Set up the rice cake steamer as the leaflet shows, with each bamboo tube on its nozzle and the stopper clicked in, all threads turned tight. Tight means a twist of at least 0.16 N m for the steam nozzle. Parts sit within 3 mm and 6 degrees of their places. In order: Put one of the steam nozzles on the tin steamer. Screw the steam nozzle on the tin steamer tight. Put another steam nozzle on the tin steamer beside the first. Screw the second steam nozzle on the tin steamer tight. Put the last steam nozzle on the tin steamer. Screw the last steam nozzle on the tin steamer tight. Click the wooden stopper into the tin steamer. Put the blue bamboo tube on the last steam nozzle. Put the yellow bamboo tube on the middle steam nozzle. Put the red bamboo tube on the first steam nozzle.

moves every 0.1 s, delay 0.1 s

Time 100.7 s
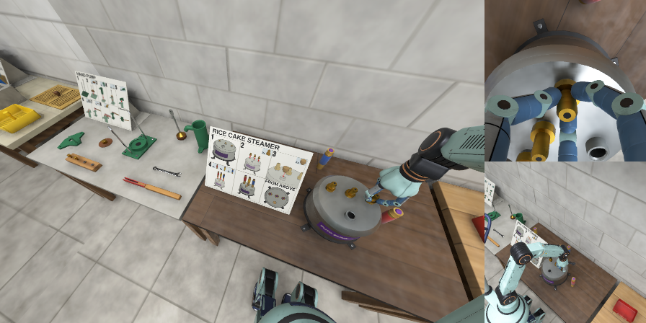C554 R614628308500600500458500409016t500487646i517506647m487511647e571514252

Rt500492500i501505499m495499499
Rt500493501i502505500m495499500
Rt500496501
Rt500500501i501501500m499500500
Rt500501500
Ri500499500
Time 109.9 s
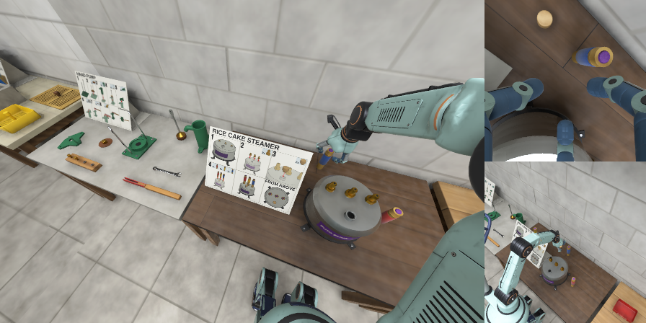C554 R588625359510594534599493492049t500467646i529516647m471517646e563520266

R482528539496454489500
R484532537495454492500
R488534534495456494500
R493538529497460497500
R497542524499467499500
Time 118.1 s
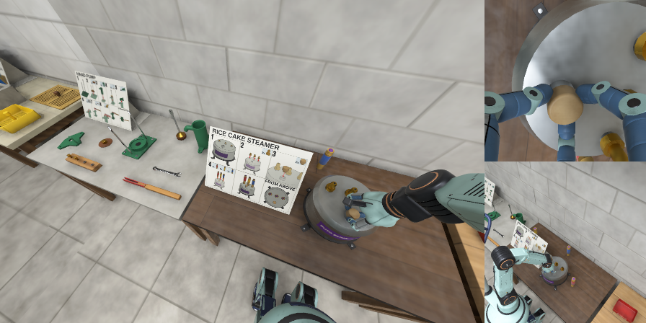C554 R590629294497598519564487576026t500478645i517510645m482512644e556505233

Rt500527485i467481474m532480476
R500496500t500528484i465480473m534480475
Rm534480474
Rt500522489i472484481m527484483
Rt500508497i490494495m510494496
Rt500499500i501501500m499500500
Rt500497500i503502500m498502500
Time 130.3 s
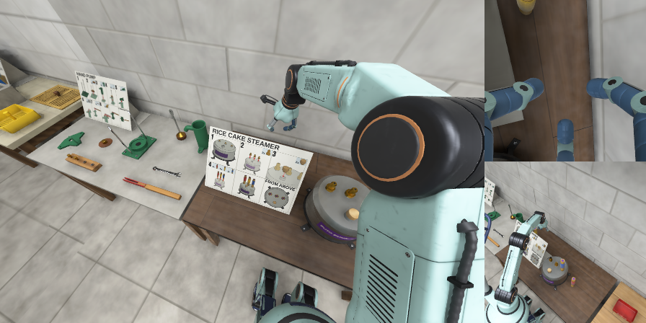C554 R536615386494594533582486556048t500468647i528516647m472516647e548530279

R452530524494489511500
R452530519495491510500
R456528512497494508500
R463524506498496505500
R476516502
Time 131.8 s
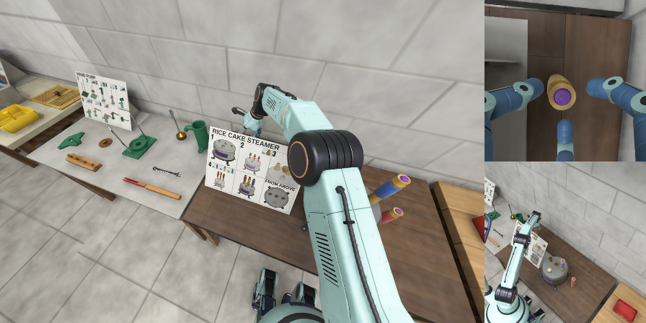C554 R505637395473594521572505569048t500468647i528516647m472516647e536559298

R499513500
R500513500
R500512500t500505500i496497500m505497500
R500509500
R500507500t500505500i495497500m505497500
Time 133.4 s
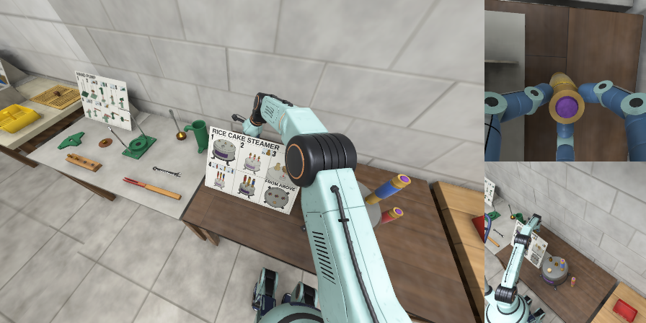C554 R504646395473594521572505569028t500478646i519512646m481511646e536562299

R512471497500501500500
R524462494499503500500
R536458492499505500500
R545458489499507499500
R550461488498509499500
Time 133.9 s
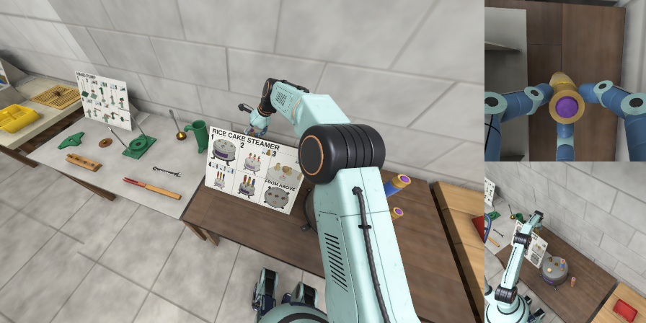C554 R514630393474594522575506566028t500478646i519512646m481511646e541551295

R551464487498509499500
R551466486498509499500
R551466484498510499500
R550465481499510499500
R549464477499510499500
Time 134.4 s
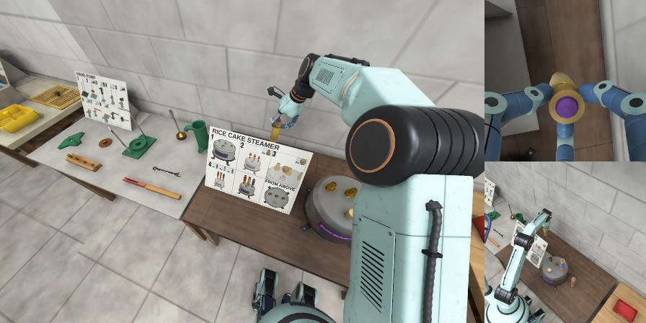C554 R538612386478595524584506553028t500478646i519512646m481511646e553536284

R545464473499510500500
R543464469498510500500
R540467464498509499500
R537471459499509499500
R535478452499510499500
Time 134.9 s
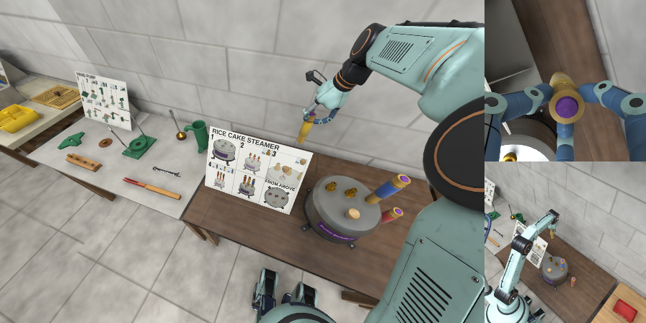C554 R564593372483595526593507537028t500478646i519512646m481511646e560521268

R533486448499510499500
R532493446499510500500
R531498444499510500500
R530502443499509500500
R528504443499509500500
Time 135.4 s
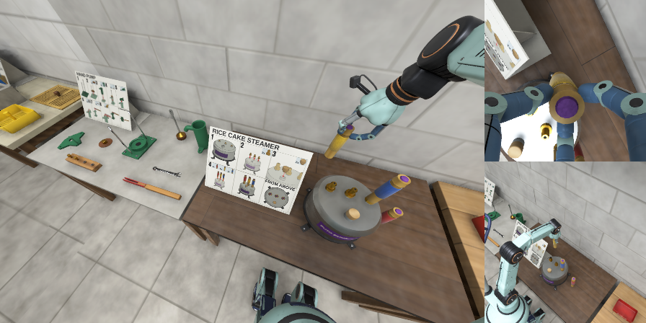C554 R582584345488595529598506519028t500478646i519512646m481511646e559508244

R526505447499507499500
R522506454499504499500
R516506467
R510504479499501500500
R505502490
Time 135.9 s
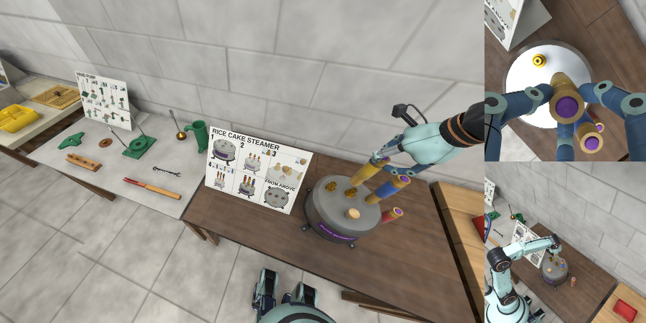C554 R596587316492595530600506507028t500478646i519512646m481511646e553504228

hold
hold
hold
Ri475484484m527486483
R500501500
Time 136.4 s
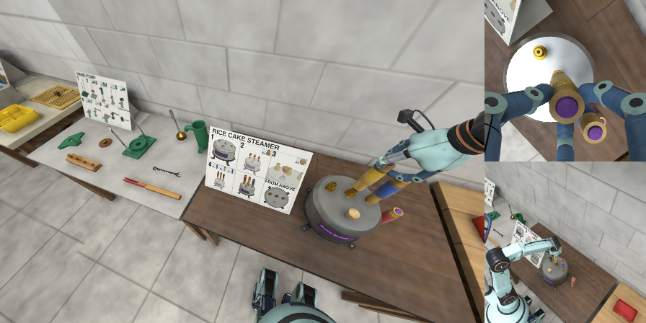C554 R598587313492595529600506506028t500478646i519512646m481511646e553503227

R500507501499500499500
R501512502
R501511501499500500500
R500508500
R500509500
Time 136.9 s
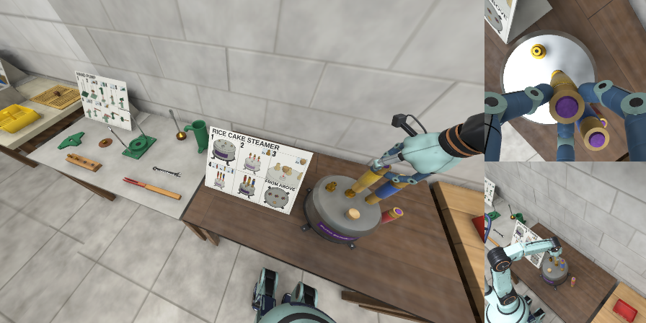C554 R598591314493596528600506506028t500478646i520511646m481512646e554504229

R500511500
R500512500
R500512500
R500510499
R500508500
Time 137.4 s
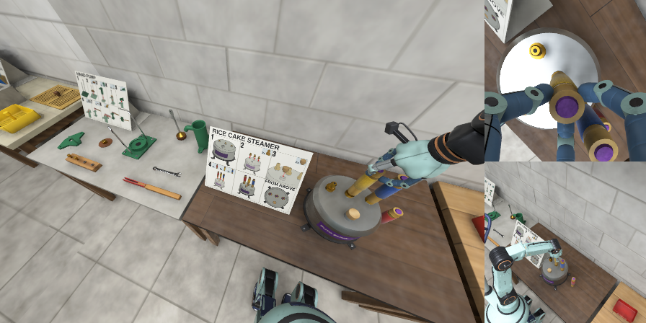C554 R598596314493596528600506506028t500478646i520511646m481512646e555504231

R500504500
R500502500
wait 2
Rt500510496i486492494m514492494
Rt500500501i499500500m501500500
Rt500498500i502501500m498501500
Rt500496500i503502500m497502500
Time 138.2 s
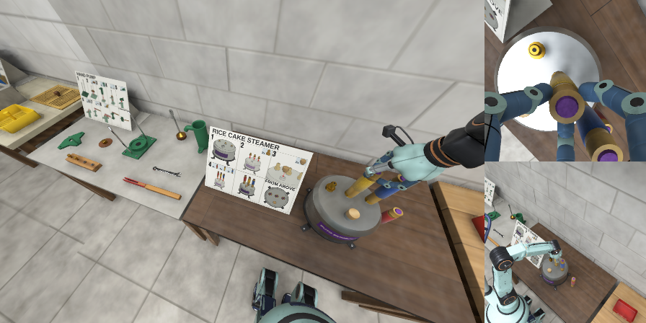C554 R598599314493596528600506506031t500477647i521512646m481512647e555504231

Rt500495500i504502500m495503500
Rt500494500i504503500m494503500
Rt500497500i503502500m496502500
Ri501501500m498500500
R500496500
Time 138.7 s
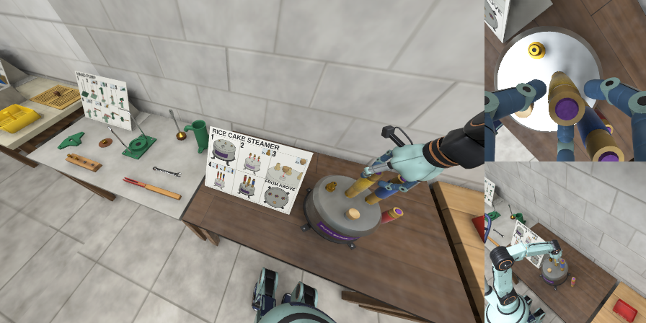C554 R598599314493596528600506506043t500471646i525515646m475515646e555504231

R500490500
R503479500500501499500t500497500i503501500m498501500
R508466501500503498500
R520463502500510496500i502501500
R538471504500521491500
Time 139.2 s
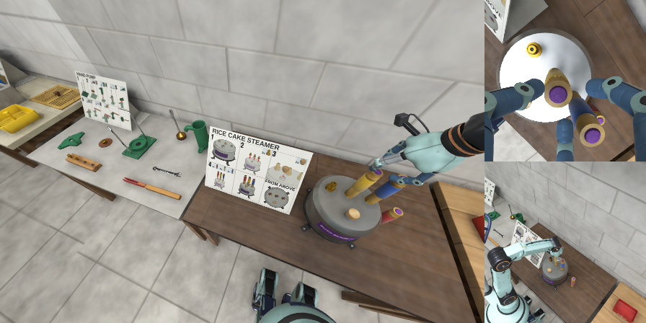C554 R601588314496596528600504502047t500468646i528516646m473516647e554504229

R550488504500529490500
R553507501501532493500
R552523497503533498500
R547535494505532502500
R538544490505532504500
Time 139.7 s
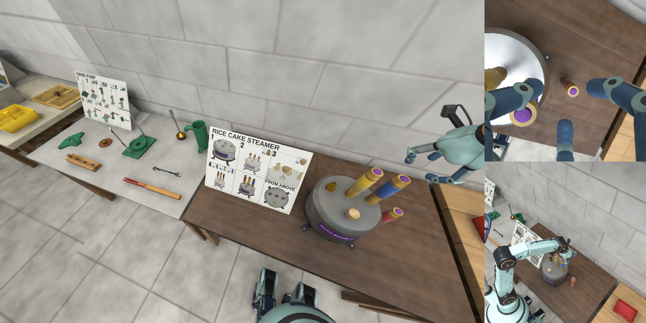C554 R627589314519595526587496450048t500468646i528516646m472516647e558505234

R528550487506532506500
R520554485507531508500
R515556483508530511500
R511555483508527512500
R508551484507522510500
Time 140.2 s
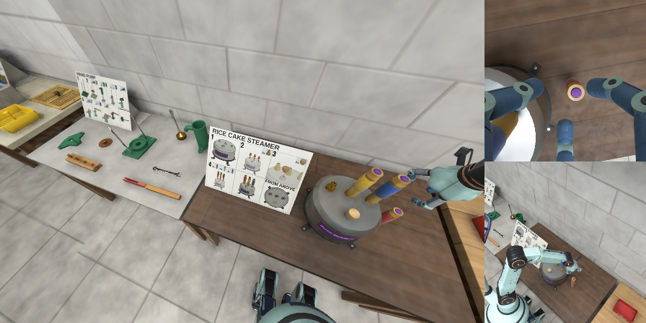C554 R640616306518595526545516412048t500468646i528516646m472516647e570510243

R504541486505514507500
R502527490503507503500
R501515495
hold
hold
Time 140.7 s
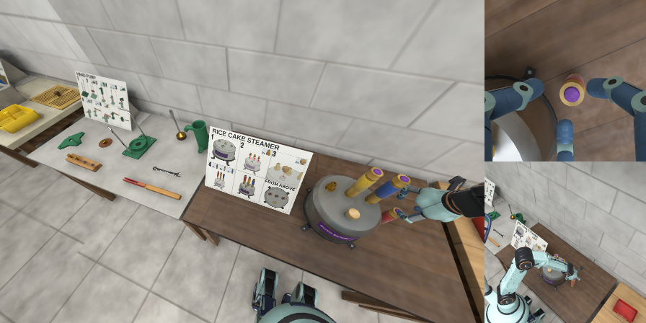C554 R642632301515594529527525407048t500468646i528516646m472516647e578514247

hold
R500512499
R501523497500500501500
R502522498
R501516499
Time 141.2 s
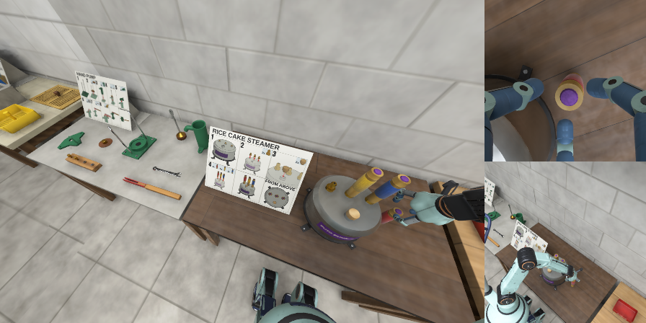C554 R642639300514595529527525407048t500468646i528516646m472516647e581516249

R500513500
R499512500t500505500i496498500m504498500
R500509500
R500506500i496498500m504498500
R500504500t500504500i496498500m504498500
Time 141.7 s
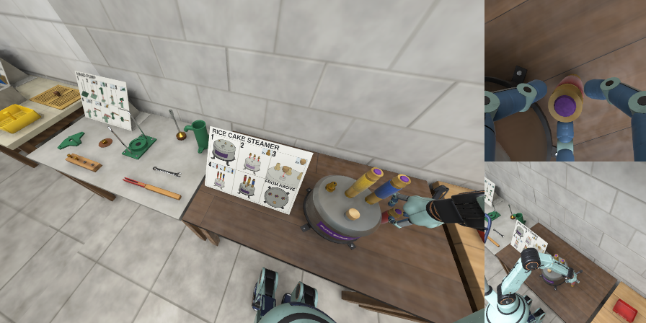C554 R642645300514595529527525407041t500472646i525514646m475514647e585519251

Rt500504500i496498500m504498500
Rt500504500i496498500m504498500
Rt500504500i496498500m504497500
Rt500502500i500499500m500499500
Rt500507497i490494495m510494495
Rt500515493i480489489m520489489
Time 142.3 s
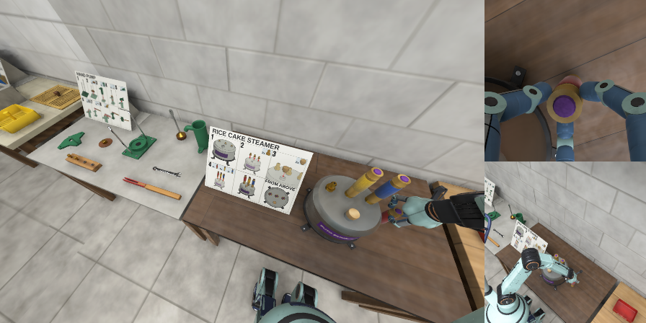C554 R642646300514595529527525407033t500476647i521512647m479512647e585520252

Rt500521489i473485483m527485483
Rt500520490i475485485m526485484
hold
R500498500
R500492500m525486485
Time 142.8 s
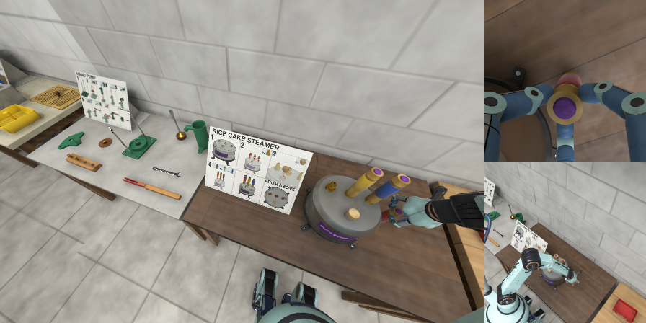C554 R642646300514595529527525407028t500478645i519512646m481511646e585520252

R499484500
R498470498500499500500
R497455495499497500500
R492447491499495500500
R488443487499493500500
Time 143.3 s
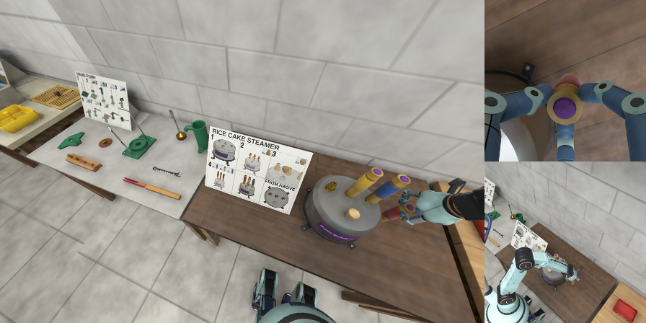C554 R641630299514595529529524408028t500479645i519511646m481511646e579514246

R484444481498492500500
R480447478498491501500
R474449479498491501500
R468453481498491501500
R459459488498491501500
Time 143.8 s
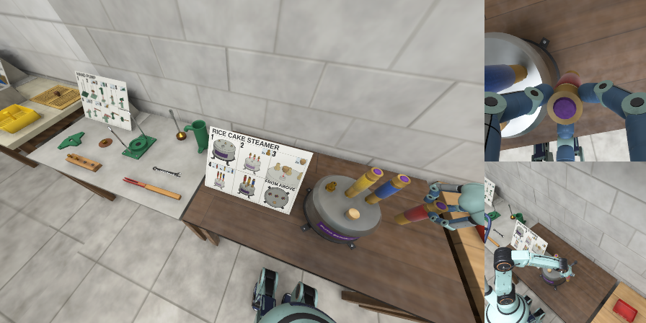C554 R631604290510595529542522412028t500479645i519511646m481511646e558505231

R452466496498490501500
R447474505498490501500
R445481513499491501500
R445487520499491502500
R446491526499491502500
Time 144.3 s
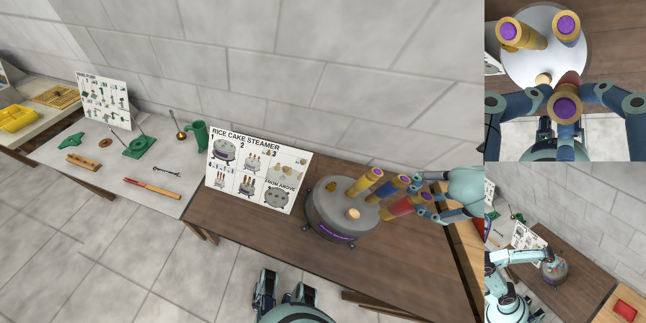C554 R603586290505596528557520420028t500479645i519511646m481511646e540502216

R452495536499490501500
R461499544500491501500
R474504549500493502500
R485506548500495502500
R494506537501497501500
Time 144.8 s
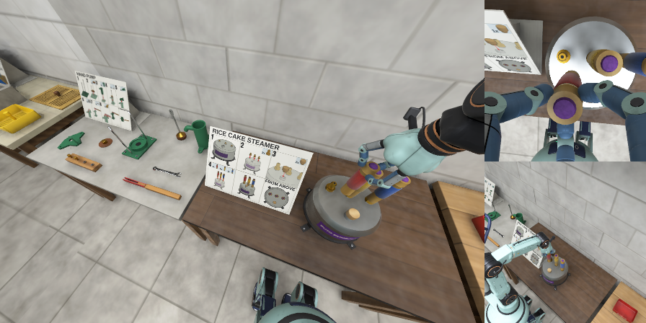C554 R583585309500597526567519429028t500479645i520511646m481511646e548502216

R499505523
R500503511
hold
hold
hold
R500503499
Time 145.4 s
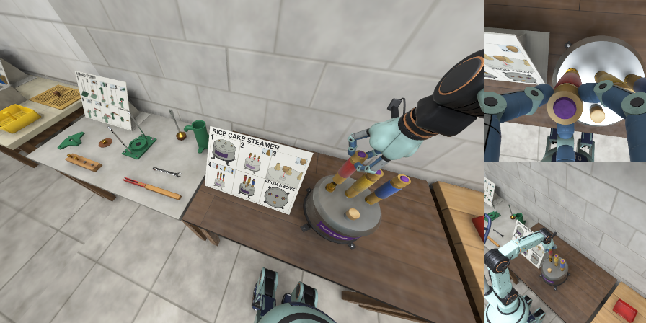C554 R582587320499596527569520430028t500479645i520511646m481511646e552503225

R499507499500500501500
R499509500
R499509500
R499508500
R500507500
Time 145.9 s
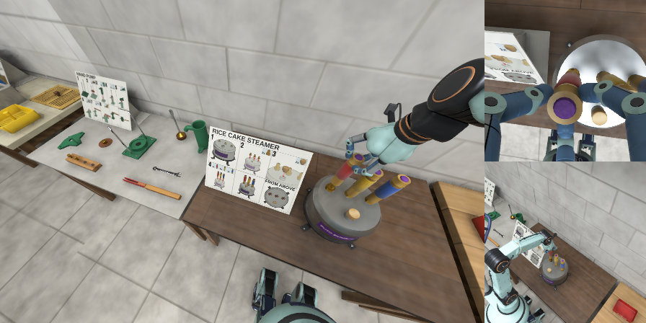C554 R581590320498596527569521430028t500479645i520511646m481511646e552503226

R500509499
R500511499
R500512500
R500512500
R500510500
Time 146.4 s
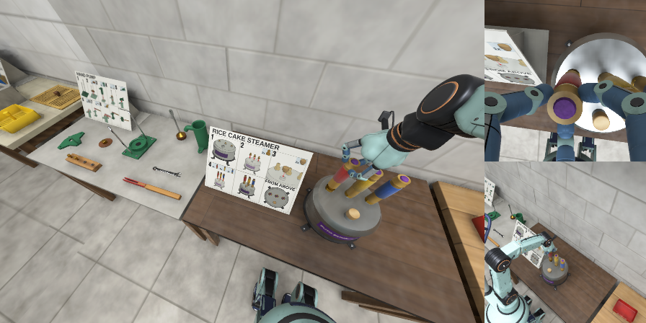C554 R581596320498596527569521430028t500479645i520511646m481511646e553504228

R500508500
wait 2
R500502500t500514494i481489490m519488490
Rt500505498i493496497m507496497
Rt500499500i501500500m499501500
Rt500497500i503502500m497502500
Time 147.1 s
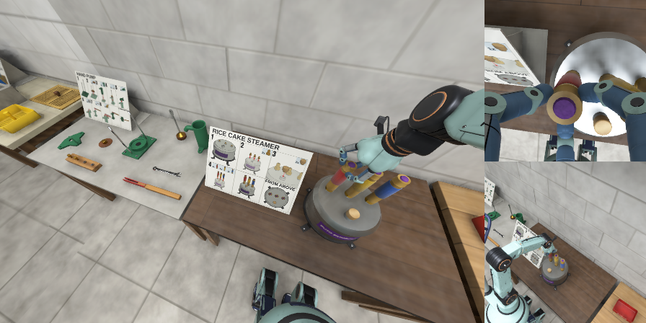C554 R581599320498596527569521430029t500478646i520511646m481511646e553504229

Rt500496500i503502500m497502500
hold
hold
hold
R500498500t500499500i501501500m498501500
R500491500t500498501i502501501
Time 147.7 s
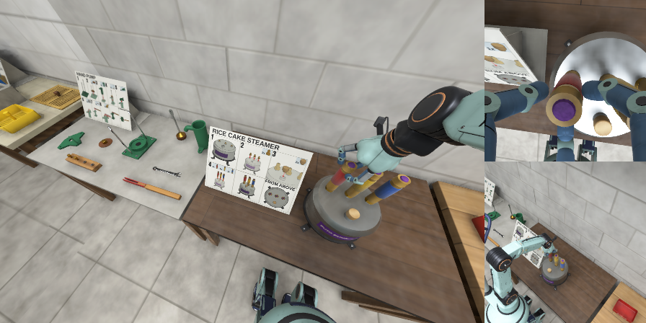C554 R581599320498596527569521430037t500473646i523513646m477514646e553504229

R500482499t500493501i506504501m493503501
R498466493501500498500t500490501i509505501m491505501
R495454484501500496500
R491454471501501494500t500495500m495503500
R488462463502501493500
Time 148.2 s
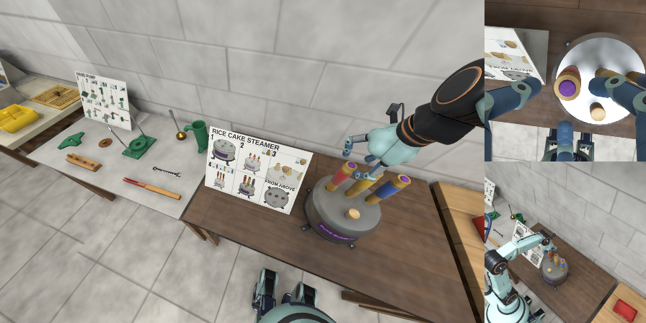C554 R580585317501596528569520431055t500464647i531518647m469518647e550503220

R490475468501501494500
R493486479
R497494491
hold
R500501500500500500500
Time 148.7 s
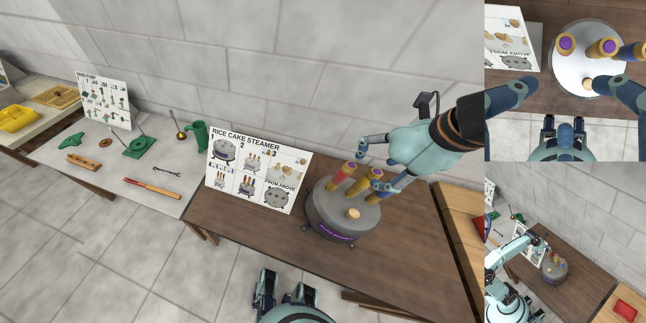C554 R576573304509595530570515430060t500462647i533519647m467519647e545503202

hold
hold
R500500500
hold
hold
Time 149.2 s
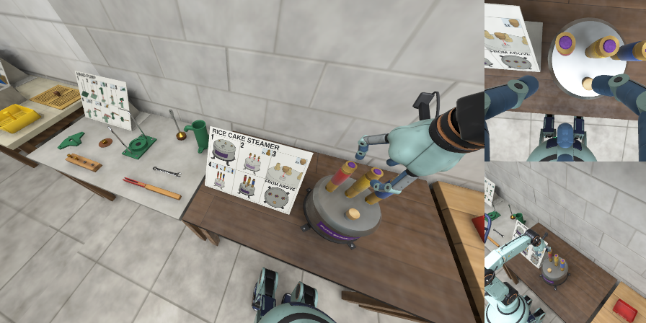C554 R576573303509595530570515430060t500462647i533519647m467519647e545503202

hold
hold
hold
hold
hold
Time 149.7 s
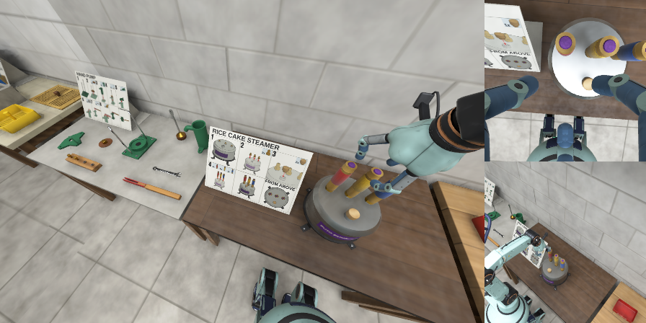C554 R576573303509595530570515430060t500462647i533519647m467519647e545503202

done
